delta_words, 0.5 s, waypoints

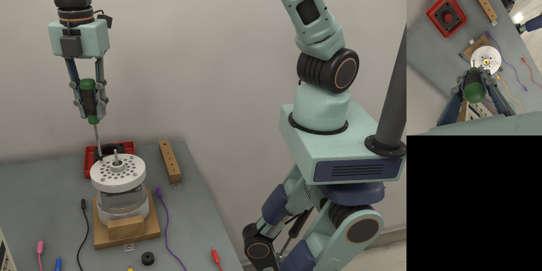R -238 346 706, 0 100 -1, 99 0 -14, 26. Base. Camera 642, 0 51 86, 100 0 0

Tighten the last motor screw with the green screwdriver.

R left 2 down 4 near 1 cw 60 tipright 1 close 26 B501500500
